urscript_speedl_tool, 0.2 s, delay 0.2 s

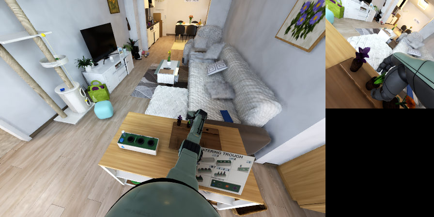R 261 829 660, 0 100 -1, -3 1 100, 58, tips 20 17 149, 31 94 150, 8 95 150, -13 48 80. Base. Camera 930, 0 70 71, 100 0 0

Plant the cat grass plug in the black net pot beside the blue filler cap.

speedl(in_tool([0.003, -0.001, 0.011, 0.00, 0.00, 0.00]), a=5)
rq_move(126)
set_thumb([0.000, 0.000, 0.000])
set_index([0.000, 0.000, 0.000])
set_middle([0.000, 0.000, 0.000])
set_ring([0.000, 0.000, 0.000])
set_base([0.000, 0.000, 0.00])
